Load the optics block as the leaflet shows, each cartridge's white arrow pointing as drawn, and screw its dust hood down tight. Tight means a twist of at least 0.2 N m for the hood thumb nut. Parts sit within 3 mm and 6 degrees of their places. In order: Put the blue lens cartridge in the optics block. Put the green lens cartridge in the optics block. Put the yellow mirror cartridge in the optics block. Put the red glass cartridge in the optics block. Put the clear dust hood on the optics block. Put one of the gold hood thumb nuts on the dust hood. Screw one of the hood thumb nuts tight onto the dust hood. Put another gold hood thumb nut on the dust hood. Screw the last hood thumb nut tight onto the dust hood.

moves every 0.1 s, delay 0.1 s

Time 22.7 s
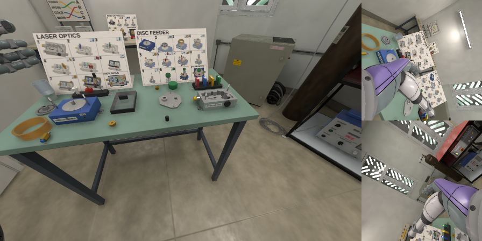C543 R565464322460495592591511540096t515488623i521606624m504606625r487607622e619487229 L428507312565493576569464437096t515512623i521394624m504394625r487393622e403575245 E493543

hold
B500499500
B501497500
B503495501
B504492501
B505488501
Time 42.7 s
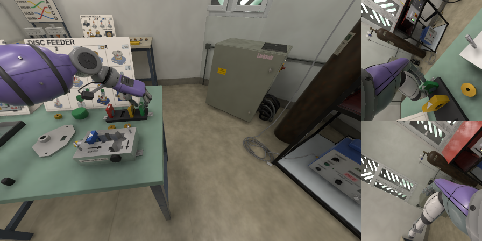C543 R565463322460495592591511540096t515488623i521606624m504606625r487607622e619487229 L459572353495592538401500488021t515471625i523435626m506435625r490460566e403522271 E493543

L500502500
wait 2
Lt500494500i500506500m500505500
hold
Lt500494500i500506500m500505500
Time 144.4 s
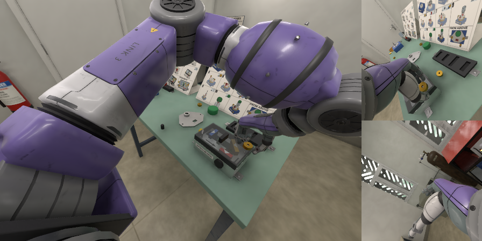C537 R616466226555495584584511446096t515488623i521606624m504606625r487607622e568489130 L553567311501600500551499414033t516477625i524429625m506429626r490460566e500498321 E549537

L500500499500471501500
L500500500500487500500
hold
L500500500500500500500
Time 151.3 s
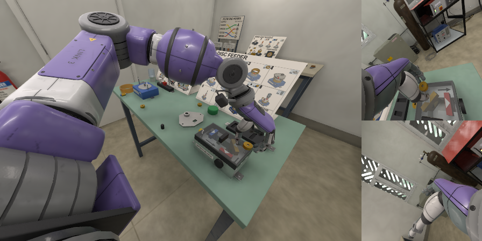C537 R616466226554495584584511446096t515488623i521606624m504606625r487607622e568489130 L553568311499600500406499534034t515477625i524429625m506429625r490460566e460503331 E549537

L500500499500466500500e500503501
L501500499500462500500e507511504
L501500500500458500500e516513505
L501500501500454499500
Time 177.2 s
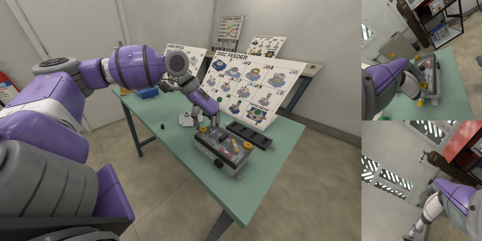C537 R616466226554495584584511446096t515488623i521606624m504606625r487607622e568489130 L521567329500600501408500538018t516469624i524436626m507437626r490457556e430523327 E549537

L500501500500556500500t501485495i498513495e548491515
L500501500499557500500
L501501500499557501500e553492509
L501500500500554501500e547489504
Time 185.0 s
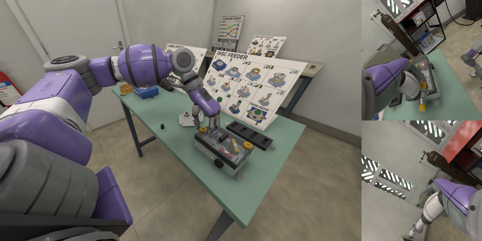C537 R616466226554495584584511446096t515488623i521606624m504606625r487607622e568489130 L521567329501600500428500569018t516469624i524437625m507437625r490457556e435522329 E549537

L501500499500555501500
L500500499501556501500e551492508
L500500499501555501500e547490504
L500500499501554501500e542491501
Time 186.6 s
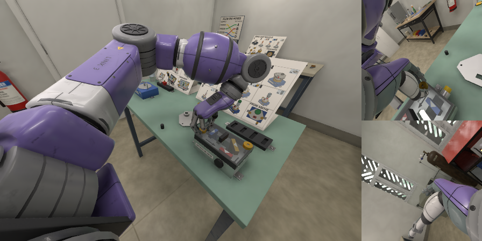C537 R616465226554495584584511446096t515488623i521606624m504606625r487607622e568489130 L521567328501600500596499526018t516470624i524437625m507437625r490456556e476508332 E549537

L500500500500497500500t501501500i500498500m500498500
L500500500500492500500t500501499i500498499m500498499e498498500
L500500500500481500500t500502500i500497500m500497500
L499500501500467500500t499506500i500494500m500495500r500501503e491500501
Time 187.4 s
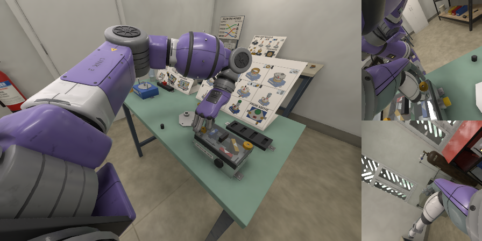C537 R616466226554495584584511446096t515488623i521606624m504606625r487607622e568489130 L521567328500600500558499581033t516477624i524429625m507430625r490459561e469510333 E549537

L499500500500446500500i499500500
L499500500500444500500e448519497
L500500500500446499500
L499500501500445499500
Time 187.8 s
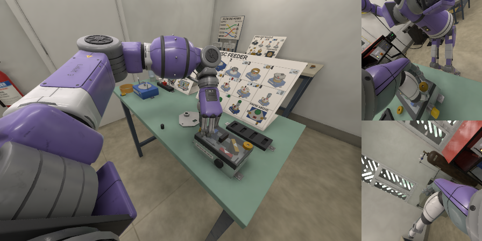C537 R616466226554495584584511446096t515488623i521606624m504606625r487607622e568489130 L521567328499600500479500598033t515477625i524430625m507429625r490460566e451514333 E549537

L500499500500445499500
L500500499500446499500
L500499499500447499500
L500499500500449499500
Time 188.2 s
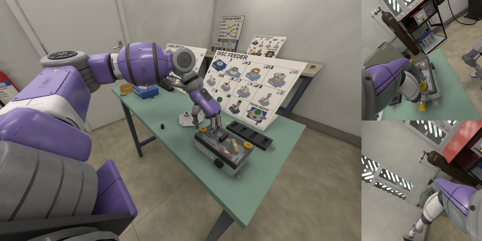C537 R616466226554495584584511446096t515488623i521606624m504606625r487607622e568489130 L521567328499600500414499551033t515477625i523430625m507429625r490460566e431521327 E549537

L500499500500451499500
L500500499500453500500
L500500499500453500500
L501500500501453500500
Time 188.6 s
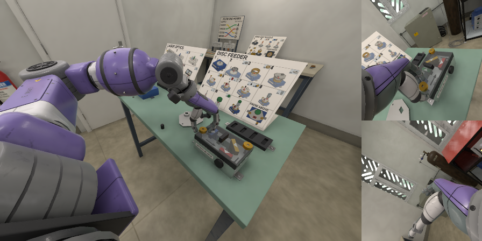C537 R616466226554495584584511446096t515488623i521606624m504606625r487607622e568489130 L521567328499600499403499478033t515477625i523430625m507429625r490460566e423525323 E549537

L501500500500450500500
L501500500500448500500e541485518
L500500500500446500500
L501500500500444501500e561479517
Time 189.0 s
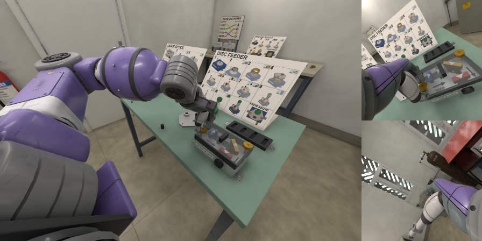C537 R616466226554495584584511446096t515488623i521606624m504606625r487607622e568489130 L521567328500600499443499418033t515477625i523430625m507429625r490460566e433521328 E549537

L501500500500445501500
L500501499500444502500e559475505
L500501499500445502500e554469497
L500499500500444502500e546470493
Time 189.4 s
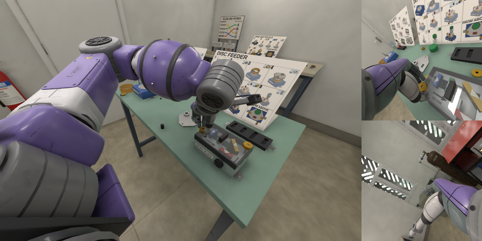C537 R616466226554495584584511446096t515488623i521606624m504606625r487607622e568489130 L521567328502600499522498403033t515477625i523430625m507429625r490460566e458512333 E549537

L500499500500449502500e535477492
L499499500500459501500e524486493
L500499499500473501500
L500500499499488501500
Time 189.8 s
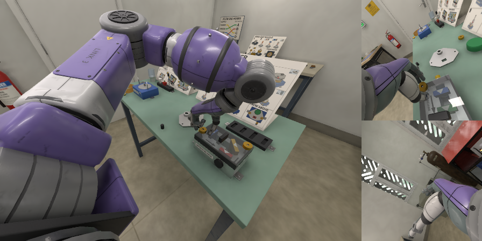C537 R616466226554495584584511446096t515488623i521606624m504606625r487607622e568489130 L521567328501600500583500444033t515477625i523430625m507429625r490460566e473502331 E549537

hold
L500500500500500500500
hold
L500500500
Lt500494500i500505500m500505500
L499501500500501500500
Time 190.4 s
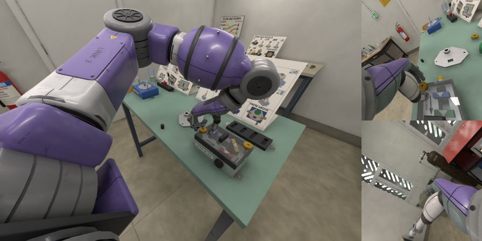C537 R616466226554495584584511446096t515488623i521606624m504606625r487607622e568489130 L521567328500600500588500453033t515477625i523430625m507429625r490460566e474502330 E549537

Lt500494500i500505500m500505500
L500500501500502500500t500495500i500505500m500505500
L500500501500503500500t499500500i500505500m500505500
L500500500500503500500i500503500m499500500
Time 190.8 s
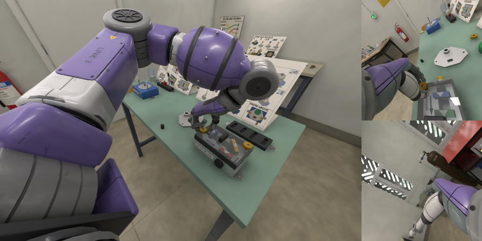C537 R616466226554495584584511446096t515488623i521606624m504606625r487607622e568489130 L521567328500600500587500451022t515472625i523435626m507435625r490460566e474502331 E549537

L500500500500504500500t500492498i500502499m499502499
L501500500500507500500t501484496i499505498m500505498r500500497
L500500500500514500500t502480494i499507497m500507497e495496499
L500500500500524500500i499508498m500507497r500500497
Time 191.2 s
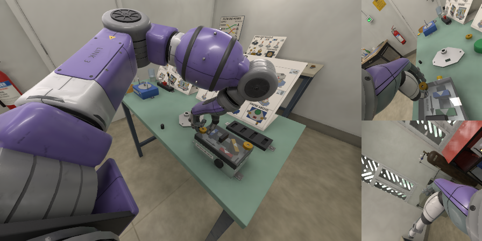C537 R616466226554495584584511446096t515488623i521606624m504606625r487607622e568489130 L521567328500600500584500445020t515471625i524436625m506436625r490460565e473502331 E549537

L499500500500535500500i499509498m500508497r500500497
L500500501500546499500
L500500500500551499500t500483495r500500497
L500500500500554500500e450523503
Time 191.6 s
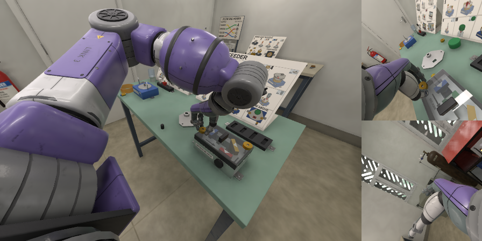C537 R616466226554495584584511446096t515488623i521606624m504606625r487607622e568489130 L521567328500600500554500416018t516470624i524437626m506437625r490460561e465503331 E549537

L500501500500554500500r500499497e444536501
L500500500500555500500
L500500500500554500500
L500501500500555499500r500499498
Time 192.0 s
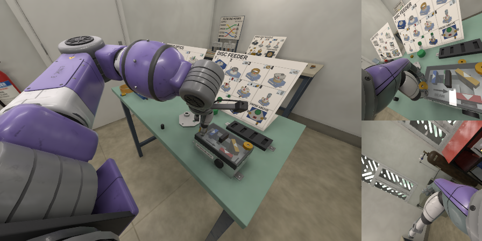C537 R616466226554495584584511446096t515488623i521606624m504606625r487607622e568489130 L521567328500600499467499406018t516470624i524437626m506437625r490459558e442515331 E549537

L499500500500552499500
L500500500500549499500
L500501500500548500500i498509497r500499499
L500500500500548500500
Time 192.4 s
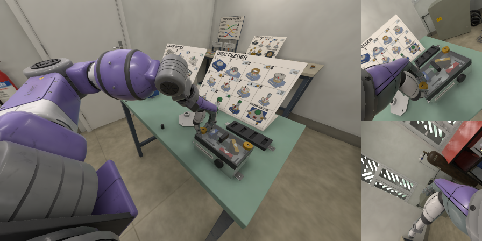C537 R616466226554495584584511446096t515488623i521606624m504606625r487607622e568489130 L521567328500600500410500456018t516470624i524437626m506437625r490458556e424525324 E549537

L500500501500548500500
L500501501500550500500
L500501500500551500500
L500500500500553500500
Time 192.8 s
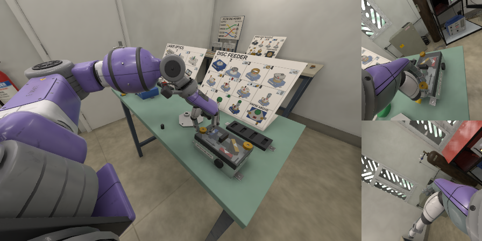C537 R616466226554495584584511446096t515488623i521606624m504606625r487607622e568489130 L521567328500600500404500527018t516470624i524437626m506437625r490457555e426525325 E549537

L500500500500553500500
L500501500500555501500e547488515
L500501500501556501500
L500500500501555501500
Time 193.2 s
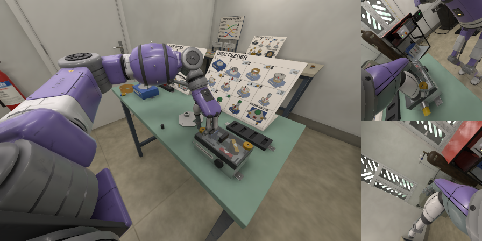C537 R616466226554495584584511446096t515488623i521606624m504606625r487607622e568489130 L521567328501600500452501588018t516470624i523437626m506437625r490457555e443521332 E549537

L500500500501554501500e549492506
L500501500501555501500
L500500500501554501500t499483495e541492500
L500500500502555501500e534486497
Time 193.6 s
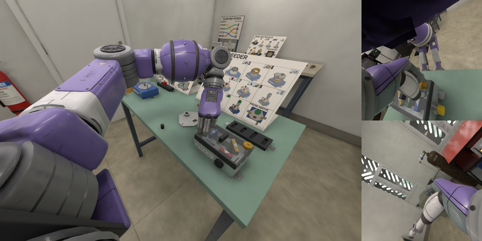C537 R616466226554495584584511446096t515488623i521606624m504606625r487607622e568489130 L521567328502600499531500595018t516470624i524437626m506437625r490457555e462518335 E549537

L500500500502555501500e529478494
L500500500502548501500e520480494
L500500500502539501500
L500500500501523501500e508492497
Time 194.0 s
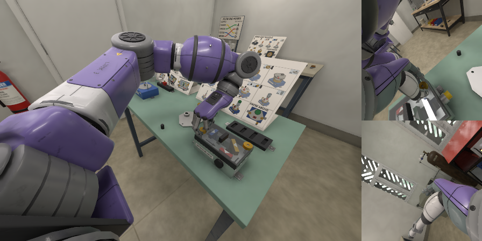C537 R616466226554495584584511446096t515488623i521606624m504606625r487607622e568489130 L521567328501600499589499546018t516470625i524437626m506437625r490457555e474511333 E549537

L500500500501509501500
hold
hold
Lt499490497i499506498m500504498
